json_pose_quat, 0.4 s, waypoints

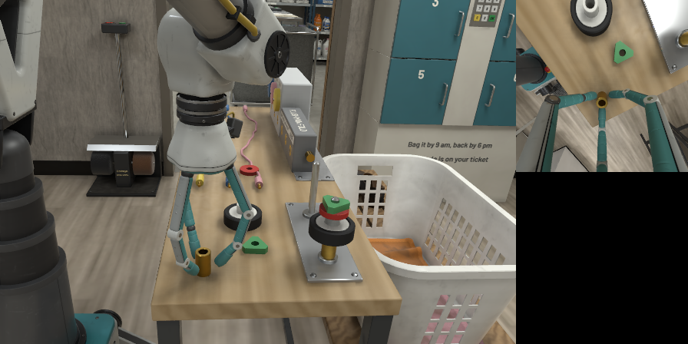R 395 -245 25, 0 0 -100, 52 -85 0, 29, tips 0 -18 200, 19 11 199, -19 11 199. Camera 436 -739 379, 6 91 -41, 100 -4 4
{"arm": {"position": [0.395, -0.245, 0.025], "rotation": [0.000, 0.962, 0.273, -0.002], "gripper": 0.029, "thumb": [0.000, -0.018, 0.200], "index": [0.019, 0.011, 0.199], "middle": [-0.019, 0.011, 0.199]}}

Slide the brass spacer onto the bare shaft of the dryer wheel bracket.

{"arm": {"position": [0.395, -0.245, 0.022], "rotation": [0.000, 0.962, 0.273, -0.001], "gripper": 0.004, "thumb": [0.000, -0.009, 0.200], "index": [0.012, 0.007, 0.199], "middle": [-0.012, 0.007, 0.199]}}
